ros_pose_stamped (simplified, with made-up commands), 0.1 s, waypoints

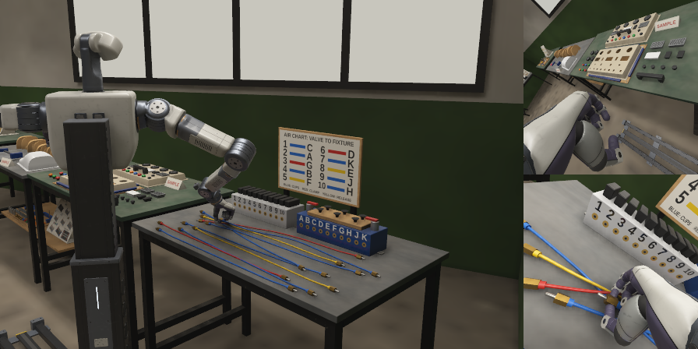R 303 -472 19, 9 6 -99, 58 -81 0, 1, tips 18 35 106, 19 57 106, 6 45 63, -10 42 56, -22 42 51. L 501 254 317, 0 0 -100, -100 0 0, 15, tips 17 -25 106, 17 -68 107, 6 -44 74, -10 -40 66, -21 -39 60. Base. Camera -1789 -329 728, 96 -15 -22, -15 -99 0
right_pose: {position: {x: 0.3034, y: -0.4720, z: 0.0190}, orientation: {x: -0.951, y: -0.305, z: -0.051, w: 0.015}}
right_gripper: {position: 0.0013}
right_thumb: {thumb_x: 0.0177, thumb_y: 0.0349, thumb_z: 0.1058}
right_index: {index_x: 0.0189, index_y: 0.0575, index_z: 0.1064}
right_middle: {middle_x: 0.0063, middle_y: 0.0450, middle_z: 0.0628}
right_ring: {ring_x: -0.0099, ring_y: 0.0419, ring_z: 0.0562}
right_little: {little_x: -0.0219, little_y: 0.0421, little_z: 0.0508}
left_pose: {position: {x: 0.5012, y: 0.2538, z: 0.3172}, orientation: {x: 0.707, y: -0.707, z: 0.001, w: 0.000}}
left_gripper: {position: 0.0154}
left_thumb: {thumb_x: 0.0170, thumb_y: -0.0255, thumb_z: 0.1063}
left_index: {index_x: 0.0172, index_y: -0.0683, index_z: 0.1074}
left_middle: {middle_x: 0.0065, middle_y: -0.0435, middle_z: 0.0744}
left_ring: {ring_x: -0.0100, ring_y: -0.0398, ring_z: 0.0662}
left_little: {little_x: -0.0209, little_y: -0.0387, little_z: 0.0595}
base: {forward: 0.0000, left: 0.0000, turn_left: 0.000}

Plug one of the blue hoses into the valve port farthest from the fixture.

right_pose: {position: {x: 0.3003, y: -0.4688, z: 0.0008}, orientation: {x: -0.951, y: -0.305, z: -0.050, w: 0.016}}
right_gripper: {position: 0.0000}
right_thumb: {thumb_x: 0.0211, thumb_y: 0.0563, thumb_z: 0.0911}
right_index: {index_x: 0.0233, index_y: 0.0364, index_z: 0.0928}
right_middle: {middle_x: 0.0063, middle_y: 0.0448, middle_z: 0.0627}
right_ring: {ring_x: -0.0100, ring_y: 0.0426, ring_z: 0.0561}
right_little: {little_x: -0.0214, little_y: 0.0417, little_z: 0.0509}
left_pose: {position: {x: 0.5017, y: 0.2535, z: 0.3169}, orientation: {x: 0.707, y: -0.707, z: 0.000, w: 0.000}}
left_gripper: {position: 0.0161}
left_thumb: {thumb_x: 0.0164, thumb_y: -0.0246, thumb_z: 0.1063}
left_index: {index_x: 0.0170, index_y: -0.0687, index_z: 0.1070}
left_middle: {middle_x: 0.0065, middle_y: -0.0435, middle_z: 0.0746}
left_ring: {ring_x: -0.0100, ring_y: -0.0397, ring_z: 0.0662}
left_little: {little_x: -0.0206, little_y: -0.0388, little_z: 0.0596}
base: {forward: 0.0001, left: 0.0002, turn_left: 0.000}
